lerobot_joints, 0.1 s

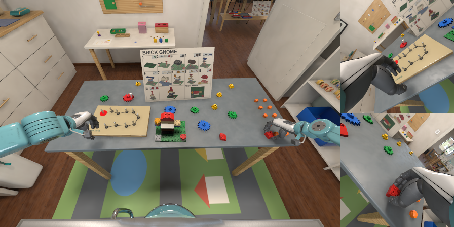R joints 46 66 -71 63 112 -23 -40, 487 -516 19, 0 -1 -100, 97 22 -1, 26, tips 15 26 124, 24 67 125, 6 68 125. L joints 40 73 -58 128 29 -65 71, 429 320 143, 0 0 -100, -99 -14 0, 38, tips 15 -20 125, 24 -73 125, 7 -73 125. Torso joints 320. Base. Head 0 52. Camera 139 0 629, 62 0 -78, 0 -100 0
{"right_j1.pos": 46.2, "right_j2.pos": 65.9, "right_j3.pos": -71.3, "right_j4.pos": 62.9, "right_j5.pos": 112.4, "right_j6.pos": -23.3, "right_j7.pos": -39.9, "right_grip.pos": 27, "right_thumb_x.pos": 15.0, "right_thumb_y.pos": 26.0, "right_thumb_z.pos": 124.1, "right_index_x.pos": 24.3, "right_index_y.pos": 66.9, "right_index_z.pos": 125.3, "right_middle_x.pos": 6.1, "right_middle_y.pos": 67.5, "right_middle_z.pos": 124.9, "left_j1.pos": 40.0, "left_j2.pos": 72.7, "left_j3.pos": -58.0, "left_j4.pos": 127.5, "left_j5.pos": 29.0, "left_j6.pos": -65.4, "left_j7.pos": 71.2, "left_grip.pos": 39, "left_thumb_x.pos": 15.4, "left_thumb_y.pos": -20.2, "left_thumb_z.pos": 124.6, "left_index_x.pos": 24.3, "left_index_y.pos": -72.7, "left_index_z.pos": 125.3, "left_middle_x.pos": 6.6, "left_middle_y.pos": -73.2, "left_middle_z.pos": 125.1, "t1.pos": 320.4, "forward.pos": 0.0, "left.pos": 0.0, "turn_left.pos": 0.0, "pan.pos": 0.0, "tilt.pos": 51.6}

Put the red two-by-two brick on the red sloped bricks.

{"right_j1.pos": 48.2, "right_j2.pos": 68.6, "right_j3.pos": -72.8, "right_j4.pos": 67.0, "right_j5.pos": 109.1, "right_j6.pos": -23.5, "right_j7.pos": -34.9, "right_grip.pos": 12, "right_thumb_x.pos": 17.0, "right_thumb_y.pos": 43.3, "right_thumb_z.pos": 118.9, "right_index_x.pos": 22.8, "right_index_y.pos": 57.4, "right_index_z.pos": 123.1, "right_middle_x.pos": 5.6, "right_middle_y.pos": 59.2, "right_middle_z.pos": 122.3, "left_j1.pos": 40.0, "left_j2.pos": 72.7, "left_j3.pos": -58.0, "left_j4.pos": 127.6, "left_j5.pos": 29.0, "left_j6.pos": -65.4, "left_j7.pos": 71.2, "left_grip.pos": 40, "left_thumb_x.pos": 15.4, "left_thumb_y.pos": -19.6, "left_thumb_z.pos": 124.6, "left_index_x.pos": 24.2, "left_index_y.pos": -72.4, "left_index_z.pos": 125.3, "left_middle_x.pos": 6.6, "left_middle_y.pos": -73.3, "left_middle_z.pos": 125.0, "t1.pos": 320.4, "forward.pos": 0.2, "left.pos": 0.0, "turn_left.pos": 0.0, "pan.pos": 0.0, "tilt.pos": 51.6}
